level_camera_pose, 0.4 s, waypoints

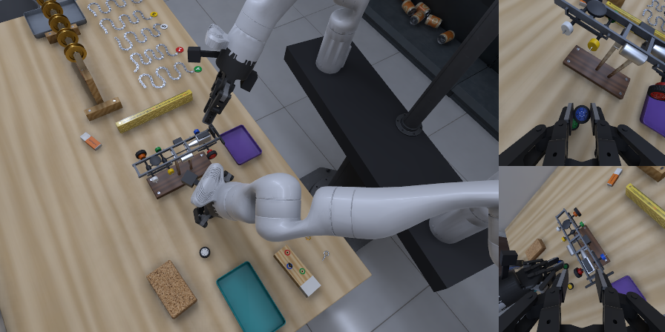R -43 616 475, -41 83 -38, -2 41 91, 40. L -56 743 318, -44 81 39, 45 -18 88, 25. Camera 828, 6 88 48, 100 -7 0
R489654369459583462498541591040 L486686329456581539545482588025

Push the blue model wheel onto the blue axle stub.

R508658372459578453473539588040 L499677328476579556547459578000
